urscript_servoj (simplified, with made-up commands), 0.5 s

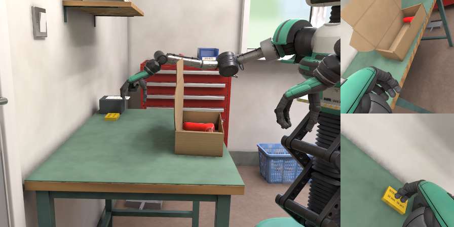R joints 59 46 -25 53 35 -60 19, 659 -551 883, 6 -4 -100, 88 -47 7, 78, tips 15 0 124, 23 93 126, 7 94 126, -10 40 66, -22 39 60. L joints 48 46 -22 93 83 -90 -44, 523 243 936, 0 1 -100, -34 94 1, 40, tips 15 -19 124, 21 -74 125, 5 -74 125, -12 -75 122, -28 -77 109. Torso joints 234. Base. Camera 1235 806 1152, -48 -85 -22, -87 49 2
right: servoj([1.0313, 0.8019, -0.4408, 0.9320, 0.6146, -1.0398, 0.3396])
right: rq_move(48)
right: set_thumb([0.015, 0.000, 0.124])
right: set_index([0.023, 0.093, 0.126])
right: set_middle([0.007, 0.094, 0.126])
right: set_ring([-0.010, 0.040, 0.066])
right: set_little([-0.022, 0.039, 0.060])
left: servoj([0.8403, 0.7988, -0.3846, 1.6256, 1.4512, -1.5705, -0.7752])
left: rq_move(149)
left: set_thumb([0.015, -0.019, 0.124])
left: set_index([0.021, -0.074, 0.125])
left: set_middle([0.005, -0.074, 0.125])
left: set_ring([-0.012, -0.075, 0.122])
left: set_little([-0.028, -0.077, 0.109])
set_torso([0.234])
set_base([0.000, 0.000, 0.0000])

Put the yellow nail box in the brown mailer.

right: servoj([1.0182, 0.8097, -0.4383, 0.9506, 0.6132, -1.0376, 0.3489])
right: set_little([-0.021, 0.039, 0.059])
left: servoj([0.8383, 0.8009, -0.3827, 1.6287, 1.4526, -1.5703, -0.7746])
left: rq_move(148)
left: set_thumb([0.016, -0.018, 0.124])
left: set_index([0.021, -0.073, 0.125])
left: set_middle([0.005, -0.073, 0.125])
left: set_ring([-0.012, -0.074, 0.122])
set_base([0.042, -0.041, -0.0021])
